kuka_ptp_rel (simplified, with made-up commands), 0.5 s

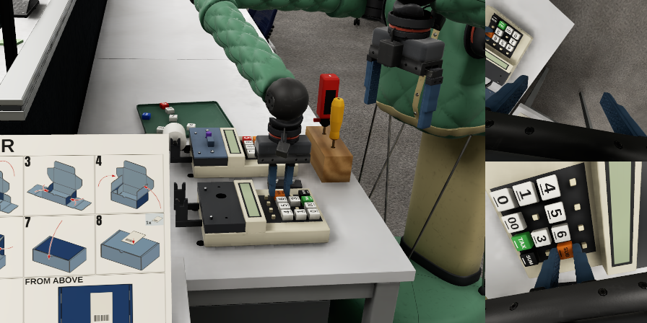R joints 97 11 -106 97 -86 74 19, 704 165 58, 0 0 -100, 91 -42 0, 21. L joints 109 67 -91 103 -79 105 -143, 716 466 353, 0 0 -100, 0 100 0, 110. Torso joints 523. Base. Camera 1479 1145 711, -51 -74 -43, -84 55 5

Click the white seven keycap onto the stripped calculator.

R: PTP_REL {A1 0.90, A2 0.65, A3 0.64, A4 0.91, A5 0.67, A6 0.71, A7 0.11}
R: GRIP(35.9)
L: PTP_REL {A1 0.07, A2 0.10, A3 0.04, A4 0.26, A5 0.01, A6 0.02, A7 0.16}
